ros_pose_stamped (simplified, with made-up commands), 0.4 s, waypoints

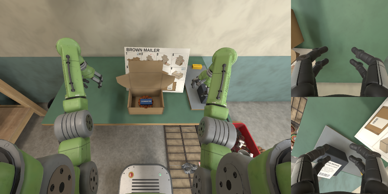R 556 -332 139, 15 -1 -99, 81 57 12, 52, tips 18 -34 147, 18 34 147, -18 34 147, -18 -33 147. L 572 311 168, 14 0 -99, 0 100 0, 60, tips 18 38 147, 18 -38 146, -18 -38 146, -18 37 146. Base. Head 0 54. Camera 107 0 685, 58 0 -81, 0 -100 0
right_pose: {position: {x: 0.5558, y: -0.3317, z: 0.1386}, orientation: {x: 0.462, y: 0.883, z: 0.030, w: 0.070}}
right_gripper: {position: 0.0518}
right_thumb: {thumb_x: 0.0182, thumb_y: -0.0338, thumb_z: 0.1465}
right_index: {index_x: 0.0184, index_y: 0.0340, index_z: 0.1467}
right_middle: {middle_x: -0.0184, middle_y: 0.0338, middle_z: 0.1468}
right_ring: {ring_x: -0.0184, ring_y: -0.0333, ring_z: 0.1469}
left_pose: {position: {x: 0.5718, y: 0.3107, z: 0.1682}, orientation: {x: -0.002, y: 0.997, z: 0.002, w: 0.071}}
left_gripper: {position: 0.0595}
left_thumb: {thumb_x: 0.0182, thumb_y: 0.0379, thumb_z: 0.1467}
left_index: {index_x: 0.0184, index_y: -0.0376, index_z: 0.1463}
left_middle: {middle_x: -0.0184, middle_y: -0.0378, middle_z: 0.1462}
left_ring: {ring_x: -0.0184, ring_y: 0.0374, ring_z: 0.1465}
base: {forward: 0.0000, left: 0.0000, turn_left: 0.000}
head: {pan: -0.001, tilt: 0.948}

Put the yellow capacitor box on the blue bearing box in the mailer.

right_pose: {position: {x: 0.6001, y: -0.4058, z: 0.1394}, orientation: {x: 0.678, y: 0.730, z: 0.031, w: 0.081}}
right_gripper: {position: 0.0519}
right_thumb: {thumb_x: 0.0182, thumb_y: -0.0340, thumb_z: 0.1466}
right_index: {index_x: 0.0184, index_y: 0.0340, index_z: 0.1463}
right_middle: {middle_x: -0.0184, middle_y: 0.0342, middle_z: 0.1468}
right_ring: {ring_x: -0.0184, ring_y: -0.0338, ring_z: 0.1472}
left_pose: {position: {x: 0.5717, y: 0.3107, z: 0.1682}, orientation: {x: -0.002, y: 0.998, z: 0.003, w: 0.070}}
left_gripper: {position: 0.0599}
left_thumb: {thumb_x: 0.0182, thumb_y: 0.0377, thumb_z: 0.1468}
left_index: {index_x: 0.0184, index_y: -0.0379, index_z: 0.1464}
left_middle: {middle_x: -0.0184, middle_y: -0.0381, middle_z: 0.1462}
left_ring: {ring_x: -0.0184, ring_y: 0.0376, ring_z: 0.1465}
